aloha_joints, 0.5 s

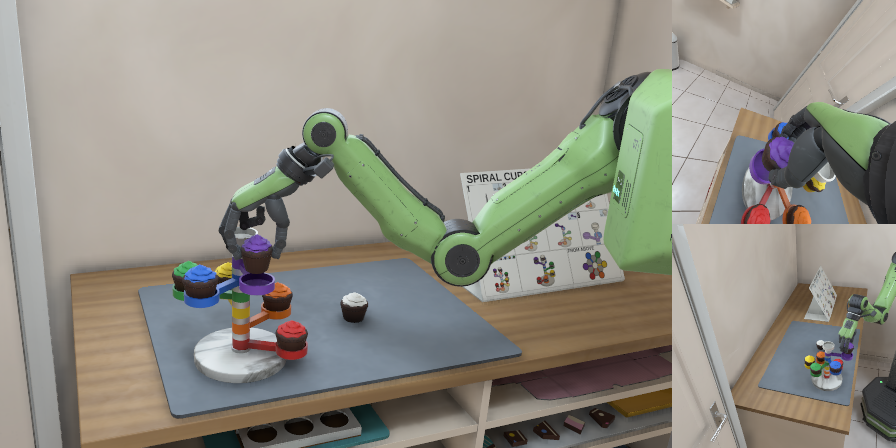R joints 42 -6 92 -98 -8, 643 -96 260, 0 0 -100, 98 18 0, 44, tips 15 15 124, 23 74 125, 6 73 125, -10 41 59. Torso joints 823. Base. Camera 390 887 671, 12 -93 -34, -99 -14 5
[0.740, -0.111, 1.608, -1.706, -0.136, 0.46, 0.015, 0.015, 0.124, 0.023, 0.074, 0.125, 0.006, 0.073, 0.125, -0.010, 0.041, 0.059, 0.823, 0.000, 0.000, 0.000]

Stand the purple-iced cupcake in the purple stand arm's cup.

[0.699, -0.113, 1.593, -1.650, -0.141, 0.30, 0.014, 0.020, 0.124, 0.024, 0.071, 0.125, 0.006, 0.071, 0.124, -0.010, 0.041, 0.059, 0.823, 0.000, 0.000, 0.000]
